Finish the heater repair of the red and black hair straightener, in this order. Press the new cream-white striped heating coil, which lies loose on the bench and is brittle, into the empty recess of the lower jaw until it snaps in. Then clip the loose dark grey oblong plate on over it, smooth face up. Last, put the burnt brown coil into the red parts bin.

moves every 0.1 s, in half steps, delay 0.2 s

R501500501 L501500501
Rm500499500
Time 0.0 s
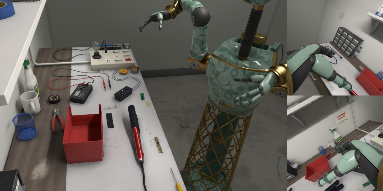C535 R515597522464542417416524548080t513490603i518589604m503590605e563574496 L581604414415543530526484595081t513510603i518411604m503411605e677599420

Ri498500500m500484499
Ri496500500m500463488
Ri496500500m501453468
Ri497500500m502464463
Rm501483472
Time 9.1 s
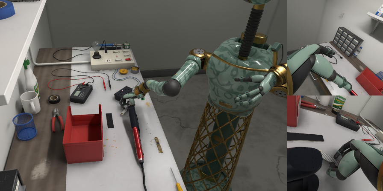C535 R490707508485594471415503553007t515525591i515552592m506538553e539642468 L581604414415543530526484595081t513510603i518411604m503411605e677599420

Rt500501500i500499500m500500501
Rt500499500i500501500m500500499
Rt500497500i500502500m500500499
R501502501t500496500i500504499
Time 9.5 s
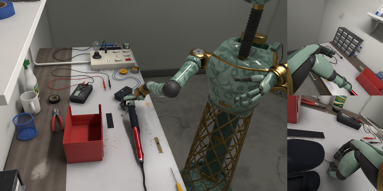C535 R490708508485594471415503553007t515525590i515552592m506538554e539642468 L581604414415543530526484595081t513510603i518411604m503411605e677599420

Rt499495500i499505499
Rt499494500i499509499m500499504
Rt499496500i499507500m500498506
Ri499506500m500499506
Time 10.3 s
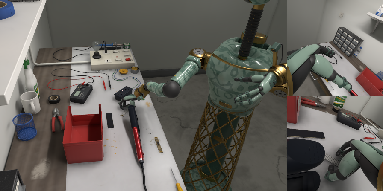C535 R490708508485594471415503553020t514517590i514563591m506536560e538642468 L581604414415543530526484595081t513510603i518411604m503411605e677599420

R510478515479500514500i500499500e488514513
R513488518475500518500i500498500
R515492519474498519500
R514494521474498519500
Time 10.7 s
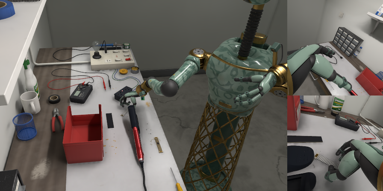C535 R491704510478589460415503552021t514517590i514563592m506537562e535645472 L581604414415543530526484595081t513510603i518411604m503411605e677599420

R512496519471498519500
R512496517472500518500
R509498511485500510500
hold
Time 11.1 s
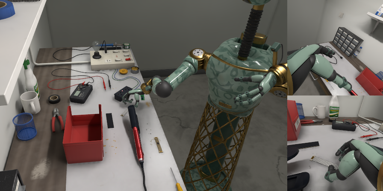C535 R493702514466574442414500551020t514517590i514562592m506537562e530651481 L580604414415543530526484595081t513510603i518411604m503411605e677599420

hold
hold
hold
R501500501
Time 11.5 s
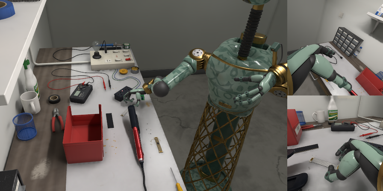C535 R494701514464571439414500551020t514517590i514562592m506537562e530652482 L580604414415543530526484595081t513510603i518411604m503411605e677599420

hold
R500500503
hold
hold
R503500500
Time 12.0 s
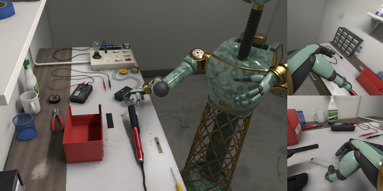C535 R494701514464571439414500551020t514517590i514562592m506537562e530652482 L580604414415543530526484595081t513510603i518411604m503411605e677599420

R503510500499498501500t500502500i500498500
R500528500499496501500t500504499i501496498m500500499e507522507
R499534501499496501500t500501500i500498500m500499500
R501528501i500501500m500500501
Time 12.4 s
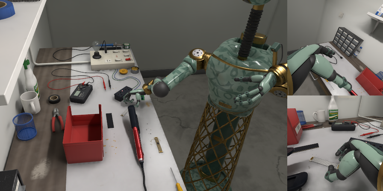C535 R493704514465571439413500550017t514518590i514560591m506537562e530654483 L580604414415543530526484595081t513510603i518411604m503411605e677599420

R503516503
R501506501
Rt499504500i500496500
hold
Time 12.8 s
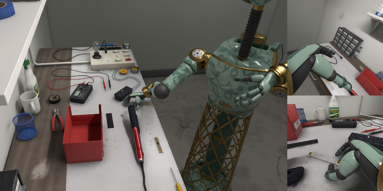C535 R494708514465570438413499549017t515519590i514560591m506537562e531656484 L581604414415543530526484595081t513510603i518411604m503411605e677599420

hold
Rt499503501i500496501
R500504500i500496501
Rt499503500
Rt499503500i500495500
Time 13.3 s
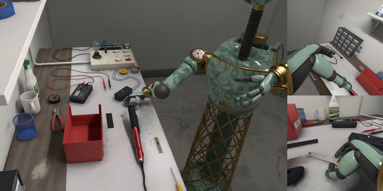C535 R494708514465570438413499549011t515522591i514555591m506537563e531656484 L581604413415543530526484595081t513510603i518411604m503411605e677599420

Rt499503500
Rt499501500i500499500
Rt499501499i500499499m500500499
Rt500503498i501496498m500500497
Rt500504498
R500500500t500505498i501495498m500500497
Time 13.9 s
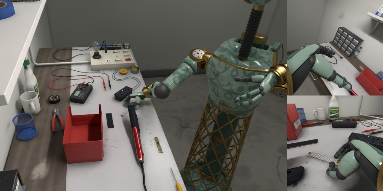C535 R493708514465570438413499549007t515524590i515552591m506537561e531656484 L581604413415543530526484595081t513510603i518411604m503411605e677599420

R500494500m500500497
R500486500t499504499i500495499
R501480501t499502499i500497499m500500497
R503470503
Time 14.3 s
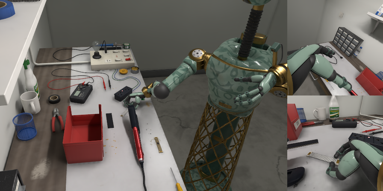C535 R493707514465570438413500549007t515525590i515552591m506537558e530655484 L580604414415543530526484595081t513510603i518411604m503411605e677599420

R504456501
R503460500
Rm500500501
R501496501
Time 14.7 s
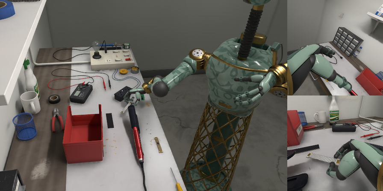C535 R493699514465570438413500549007t515525590i515552592m506537556e529651482 L580604414415543530526484595081t513510603i518411604m503411605e677599420

hold
hold
hold
R501502496498484496500e505514507
R501504493497470489500t501503499i501496499m500500499
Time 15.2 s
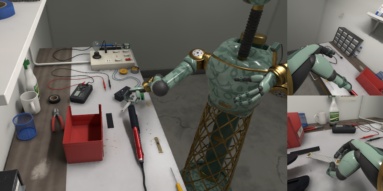C535 R493698514465570438413500549007t515525590i515552592m506537557e529651482 L580604414415543530526484595081t513510603i518411604m503411605e677599420

R500504492495466487500t501504498i501495498m500500498
R500504492495466487500
R500504492495466487500m500500498
R500504489495466487500
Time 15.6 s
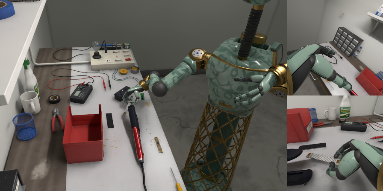C535 R494699512488570430404509526007t516525590i515552592m506537555e528655488 L580604414415543530526484595081t513510603i518411604m503411605e677599420

R501506484495466487500
R503506479497468489500
R512506467500472492500e508510494
R518506457501478493500e516508477
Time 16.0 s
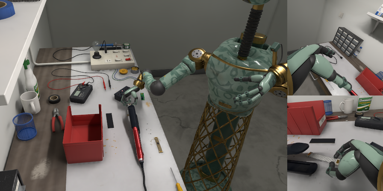C535 R494701508513568428402519500007t516525590i515552592m506537554e527657492 L580604414415543530526484595081t513510603i518411604m503411605e677599420

R522504452501488496500e520502464
R521502457503496500500
R513502474
R505500491
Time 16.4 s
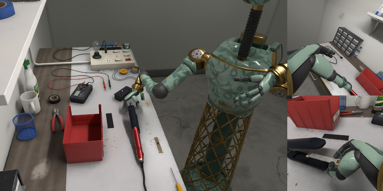C535 R499702499523569431403523490007t516525590i515552592m506537554e531658485 L580604414415543530525484595081t513510603i518411604m503411605e677599420

hold
hold
hold
hold
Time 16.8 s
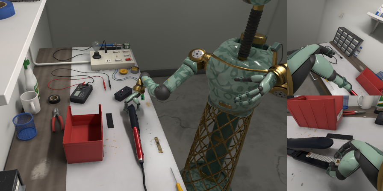C535 R499702497523569431403523490007t516525590i515552592m506537554e532658484 L580604414415543530526484595081t513510603i518411604m503411605e677599420

R505504486500498503500t500504499
R509506473t500503499
R509506470500498503500i500496498m500500501
R507506471500498506500
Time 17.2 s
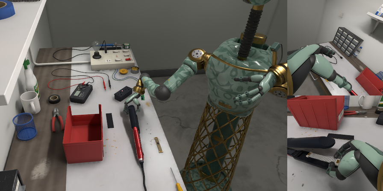C535 R500703494523569431403522489007t516524591i515552592m506537554e533657482 L580604414415543530526484595081t513510603i518411604m503411605e677599420

R508506477
R506506484m500500501
R504504490i501497499m500500501
R503504494
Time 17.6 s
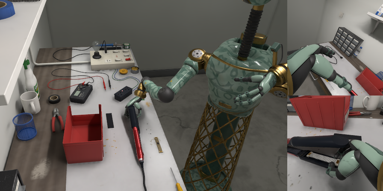C535 R501704489522570432403519489007t516524591i515552592m506537555e536657478 L580604414415543530526484595081t513510603i518411604m503411605e677599420

Rt499503499m500500501
R503500500t500502499i500498499
Rt500501500i500499500
Rt500499500i500501500m500500499
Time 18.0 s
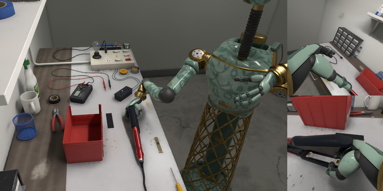C535 R501705488522570432403519489007t515524591i515552592m506537556e537656477 L580604414415543530526484595081t513510603i518411604m503411605e677599420

Rt500497500i500502500
Rt500496500i500504500
Rt499497500i499506500m500500503
Rm500500505
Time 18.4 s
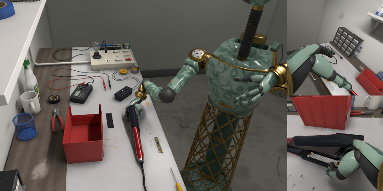C535 R501705488522570432403519489010t515522591i515554592m506537555e537656477 L580604414415543530526484595081t513510603i518411604m503411605e677599420

hold
Rm500500503
R500496506
R499490513
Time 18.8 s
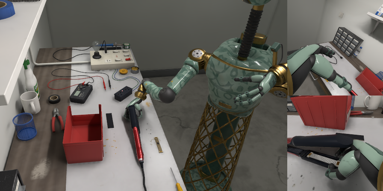C535 R501705488522570432403519489014t515521591i514558592m506537560e537656477 L580604414415543530526484595081t513510603i518411604m503411605e677599420

R497486527m500500501
R496482540
R499478554
R502476557m500500501e465486538
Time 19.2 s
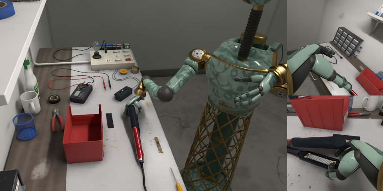C535 R500702493522570432403519489014t515521591i514558592m506537561e534657481 L580604414415543530526484595081t513510603i518411604m503411605e677599420

R504484537e471478522
hold
hold
hold
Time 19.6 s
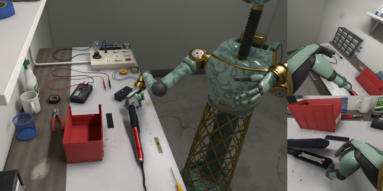C535 R500699501522570431403519489014t515521591i514558592m506537562e528654487 L580604414415543530526485595081t513510603i518411604m503411605e677599420

hold
hold
Rt511506502i499507502m499500504
Rt529519500i500528506m498509527
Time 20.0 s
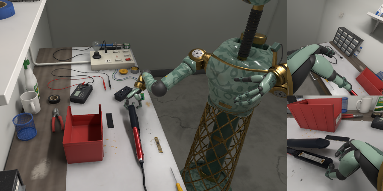C535 R500699501522570432403519489014t515521591i514558592m506537562e528654486 L580604414415543530526484595081t513510603i518411604m503411605e677599420

Rt539535491i504549499m497545543
Rt531547479i507549490m498582525
Rt507550471i507534484m500583496
Rt492538475i505513491
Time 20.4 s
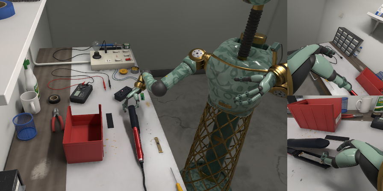C535 R500699501522570432403519489027t554550586i517604594m502576606e528654486 L580604414415543530526484595081t513510603i518411604m503411605e677599420

Rt492520484i503505495m501512492
Rt496505497i502499501m500494505
Rt497493508i502490509m500454518
Rt491487514i502484513m501419495
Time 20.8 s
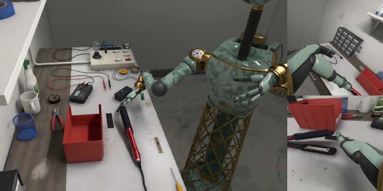C535 R500699501522570432403519489021t550586562i522618584m504622592e528654486 L580604414415543530526484595081t513510603i518411604m503411605e677599420

Rt483483514i502481513m501421461
Rt483487509m499454449
Rt486493503i501493504
Rt493498500i500495503
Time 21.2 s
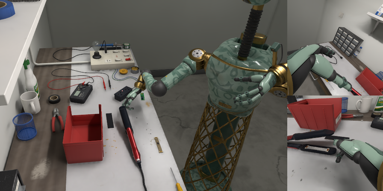C535 R500699501522570432403519489000t534570578i524599598m504534568e528654486 L580604414415543530526484595081t513510603i518411604m503411605e677599420

Rt498497501i500495503m500500495
Rt500497501
R508498500500502500500
R539500490494514497500e501480482
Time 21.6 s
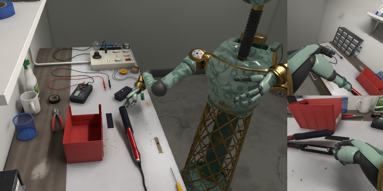C535 R500699501522570432403519489000t528567579i524593602m504534554e528654486 L580604414415543530526484595081t513510603i518411604m503411605e677599420

R569502479488526495500e495458473
R569504466490524493500e495452473
R553506454493516493500e498454476
R531508449496508496500e502456474
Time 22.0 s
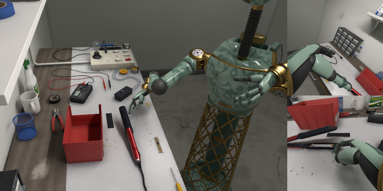C535 R511699496513565425402522502000t528565579i524592602m504534553e528648482 L580604414415543530526484595081t513510603i518411604m503411605e677599420

R514510450e509464473
R507512463e512480478
R506512476e512494484
R504506490
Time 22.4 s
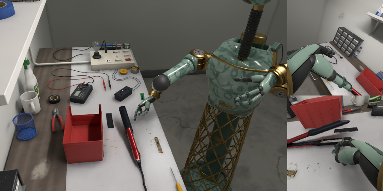C535 R515701486511564424403524505000t528565579i524592602m504534553e529641477 L580604413415543530526484595081t513510603i518411604m503411605e677599420

hold
R501500501
hold
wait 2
R500500503
